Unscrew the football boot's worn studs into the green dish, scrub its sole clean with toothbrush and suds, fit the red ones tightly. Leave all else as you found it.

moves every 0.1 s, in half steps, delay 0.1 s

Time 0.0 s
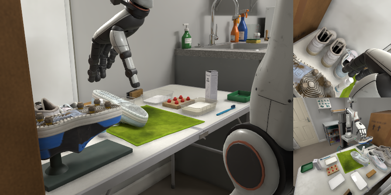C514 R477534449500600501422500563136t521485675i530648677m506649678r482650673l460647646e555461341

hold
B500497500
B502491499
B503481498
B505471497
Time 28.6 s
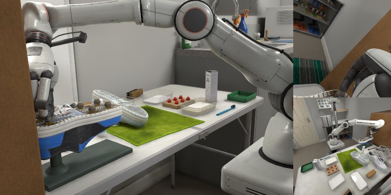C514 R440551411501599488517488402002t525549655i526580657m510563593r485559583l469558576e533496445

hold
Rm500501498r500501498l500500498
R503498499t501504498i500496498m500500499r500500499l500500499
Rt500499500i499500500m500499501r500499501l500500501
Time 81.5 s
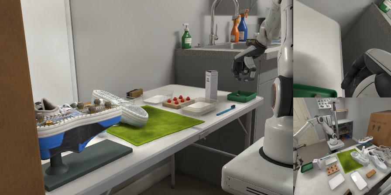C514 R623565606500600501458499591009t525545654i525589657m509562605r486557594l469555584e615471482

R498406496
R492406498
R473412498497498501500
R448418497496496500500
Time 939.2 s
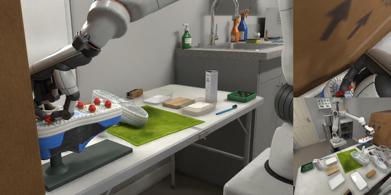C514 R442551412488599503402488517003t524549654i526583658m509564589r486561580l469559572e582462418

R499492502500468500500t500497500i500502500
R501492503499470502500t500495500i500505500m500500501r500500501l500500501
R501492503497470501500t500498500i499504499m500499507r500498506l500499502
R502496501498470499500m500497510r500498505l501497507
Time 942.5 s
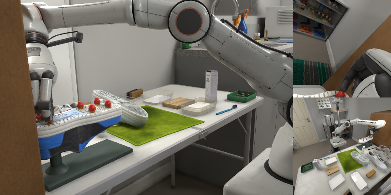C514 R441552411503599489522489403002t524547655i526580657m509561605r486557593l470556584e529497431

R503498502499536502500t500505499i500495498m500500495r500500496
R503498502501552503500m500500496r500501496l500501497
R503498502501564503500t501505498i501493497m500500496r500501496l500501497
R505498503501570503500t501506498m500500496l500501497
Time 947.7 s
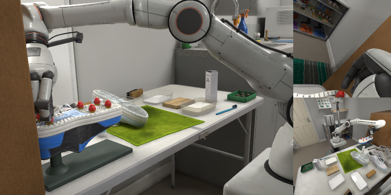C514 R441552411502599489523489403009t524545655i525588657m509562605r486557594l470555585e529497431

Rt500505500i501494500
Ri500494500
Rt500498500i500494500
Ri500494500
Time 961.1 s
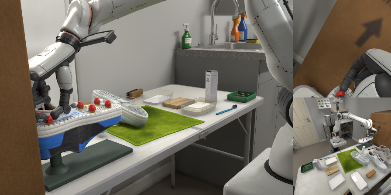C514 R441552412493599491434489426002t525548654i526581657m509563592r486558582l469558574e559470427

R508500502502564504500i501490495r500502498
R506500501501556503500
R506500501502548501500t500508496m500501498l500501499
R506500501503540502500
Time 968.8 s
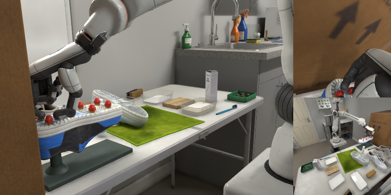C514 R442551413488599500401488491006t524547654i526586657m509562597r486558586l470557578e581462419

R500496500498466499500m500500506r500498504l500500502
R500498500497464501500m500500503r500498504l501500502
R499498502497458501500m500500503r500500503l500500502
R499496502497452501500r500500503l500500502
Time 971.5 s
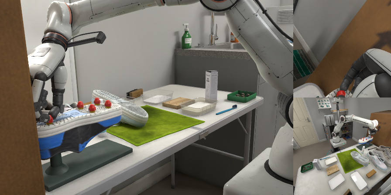C514 R441552412497599489475489404001t524549655i526582656m509562602r486557590l470556582e546479431

R503498502500522500500
R503498502499544502500
R503498502501554503500
R505498503502554501500t501505498i501495498m500500498r500500499l500500499
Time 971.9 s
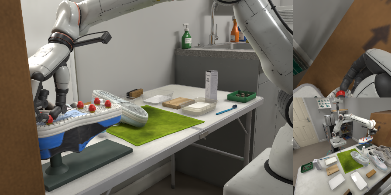C514 R441552412495599489455488412001t524549655i526582656m509562602r486557590l470556582e552475430

R505498503502548501500
R505498503501544503500t502506497i501493497r500501498l500501499
R503500502501540503500t502507497m500500499l500501499
R503500502501540503500i501492496
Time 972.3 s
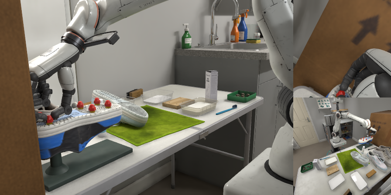C514 R441552412492599492425488435001t524550654i526582657m509562600r486558588l469557580e566467425

R503500502502540501500t502508497i501491496m500500499r500500499l501500499
R505500503502540501500
R506500501502538501500t503509496i501490495m500500499r500500499
R504500500503532502500
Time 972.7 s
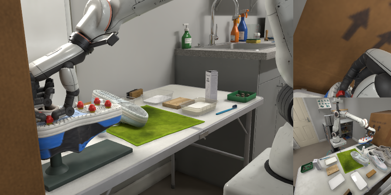C514 R441552412489599495409488460001t522550654i526582657m509562599r486558588l470557579e575464422

R503500502502520501500t504510495i502488494m500500499r499501499l500500499
hold
Rt504512495i502487494m500500499r500500499
R503500502502500501500
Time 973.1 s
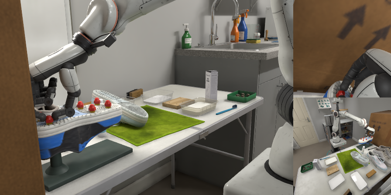C514 R441552412489599496406488468001t523549654i526582657m509562598r486559587l469557578e577463421

Ri502486493m500500498r500500499l501500499
Rt503510496i502489495m500500499
Rt501503498i501496498l500501500
Rt500499500i500501500m500500501r500500501l500500501
Rt500498500
Rt500497500i499502500
Rt500497500i499503500
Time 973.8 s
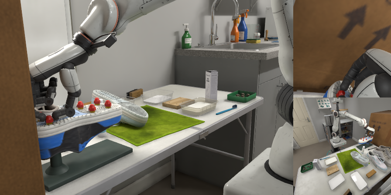C514 R441552413488599497406488468002t522549654i526583657m510562597r486558587l469557578e577463421

Rt500496500i499505500
Rt500498500
Ri500503500m500500502r500500501l500500501
Rt501500500i500501499m500500505r500500503l500500502
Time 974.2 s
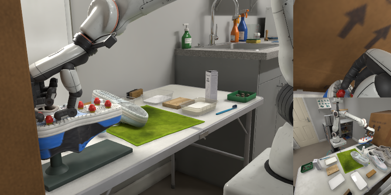C514 R441552413488599497406488468009t522545654i525588657m510562597r486558587l469557579e577463421

R502496501500496500500i500500499m499500506l500500502
R502496501500482500500t502500501i500499500m499500505r500500503l500500502
R500494500500466500500i500499500r500500503l501500502
R500496500500456500500m500500502l501500502
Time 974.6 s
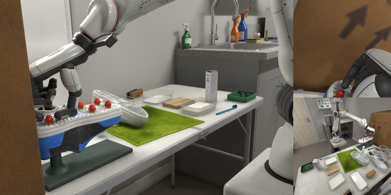C514 R441552413489599496409488459009t524545655i525589657m509562604r486558591l469557581e574464422

R500500500497454501500r500499502l501500502
R500502500497470501500r500499502l500499502
hold
hold
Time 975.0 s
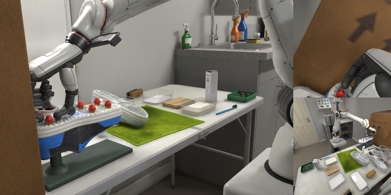C514 R441552412490599494423488438009t524545655i525589657m509561605r486557593l470556584e568466425

Rl501500500
Rt500503500i500497500
R502498501500508500500t500505500i501495500
R503498499500514500500i501495500
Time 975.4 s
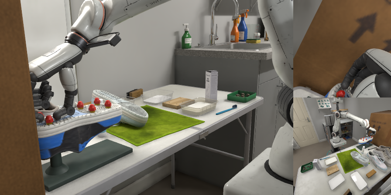C514 R441552412490599493423488438007t525546655i525587657m509561605r486557594l470556584e568466425

R503496499500510500500t500503500i501495500
Rt500498500i500495500
Ri500495500
Rt500503498i500496498r500500499
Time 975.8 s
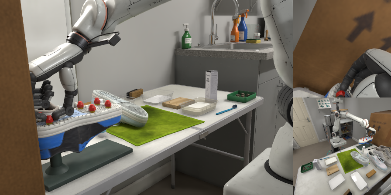C514 R441552412490599494419488443003t524547655i526581658m509561605r486557594l470556584e570465424

Rm500500498r500500498l500500499
Rt501505498i501496497m500500497r500500497l500500498
Rl500500498
R503498502500502500500t501505498i501495497m500500498r500501498l500500498
R504498500500514500500t500506498i501494497m500500498r500501498
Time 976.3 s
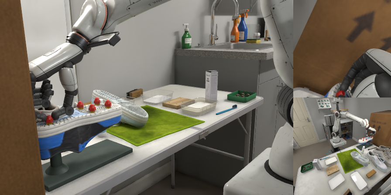C514 R441552412490599494419488443001t525549654i526581657m509562602r486557591l470556582e570465424

R504500500500526500500i501493497m500500498l501500498
R504500500500534500500
R505500503502538501500t502507497i501492496m500500499r499500498
R505500503502536501500
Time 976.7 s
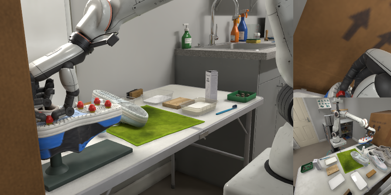C514 R441552412489599495409488460001t523550654i526582657m509562600r486558589l470556580e576463422

R504500500502530501500t504508497i502490495m500500498l500501499
R504500500502518501500
Rt504510496i502489494r500501499
hold
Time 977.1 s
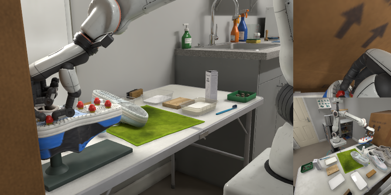C514 R441552413488599498403488477001t522549654i526582657m509562598r486558588l470557579e579463421

R503500502t505511496i502488494m500500499r500500499l501500499
Rt504509497i502490496r500500499
Rt501503499i500497499l501500500
Rt500499500i499500500m500500501r500500501l500500501
Rt500498500i500501500
Rt500497500i500502500
Rt500497500i500503500
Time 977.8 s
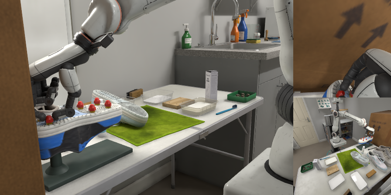C514 R441552413488599498403488477003t522548655i526583657m509562598r486558588l469557579e579463421

Rt500496500i499505500
Rt500498500i499505500
Rm500500501r500500501l500500501
Rt502500500i500501500m500500504r500500503l500500502
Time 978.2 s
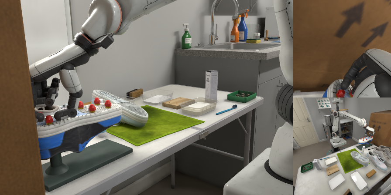C514 R441552413488599498403488477009t522545655i525589657m509562598r486558588l469557579e579463421

Ri500499500m500500505l501499503
Rm500500505r500500503l501499504
R503494499i500499499r500500503l501500502
R502486501r500499502l500500502
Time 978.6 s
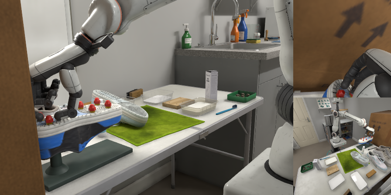C514 R441552413488599498403488477009t523545655i525588657m509561603r486558591l470556583e579463421

R502476501t501501500
R502466501r500499501
R503462499
R502474501m500500501
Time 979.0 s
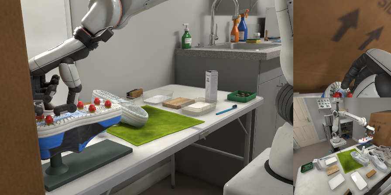C514 R441546413488599498403488477008t524545655i525588656m509561605r486557594l469556585e580462420

hold
hold
hold
hold
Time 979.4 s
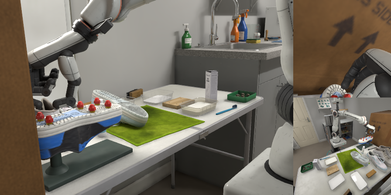C514 R441544413488599498403488477008t524546655i525588656m509561605r486557594l469556585e580462420

hold
R500498500
hold
R501496498
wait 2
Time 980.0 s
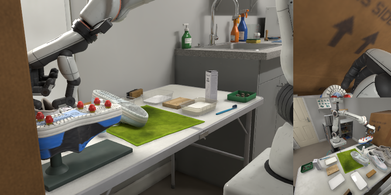C514 R441544413488599498403488477008t524546655i525588656m509561605r486557594l469556585e580462420

hold
R503472502t500494500i499506500
R509444508500502500500t499488500i498511500
R534438528501506498500t498484506i497515506
R563452551500510496500t494487511i497512511
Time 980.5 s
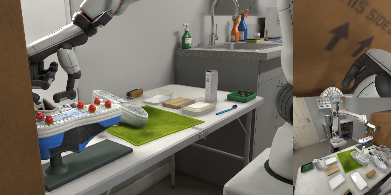C514 R442538413488599498403488477017t524540655i524594656m509561605r486557594l469556585e582462420

R580464568500514493500t495493509i498508509
R588474575501514491500t499497504
R591480577501514491500t501499501
R592480576501514491500
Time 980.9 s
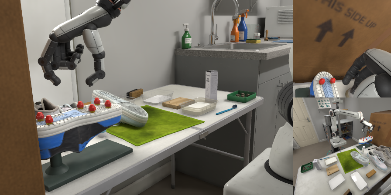C514 R458530427491600499401491487036t519527665i521607667m509561606r486557594l469556585e597460420

R594480577502516489500t501499500
R591480577502516489500
R580482568502512489500
R569486559502510492500
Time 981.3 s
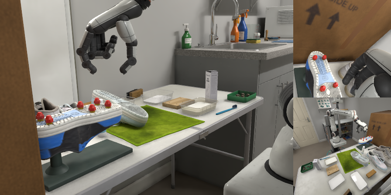C514 R480526445496600500400496500038t521525665i521608667m509561606r486557594l469556585e613461414

R540492534502506492500
R514498511
hold
R500500500501500498500
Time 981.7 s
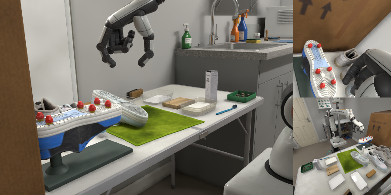C514 R487524451499600500400499503038t521525665i521608667m509561606r486557594l469556585e615462412

R502500501
hold
hold
hold
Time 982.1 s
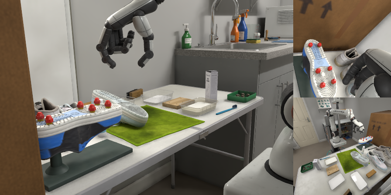C514 R487524451500600501400500503038t521525665i521608667m509561606r486557594l469556585e615462412

hold
hold
hold
hold
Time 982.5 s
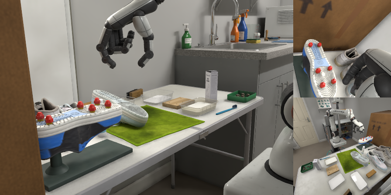C514 R487524451500600501400500503038t521525665i521608667m509561606r486557594l469556585e615462412

done
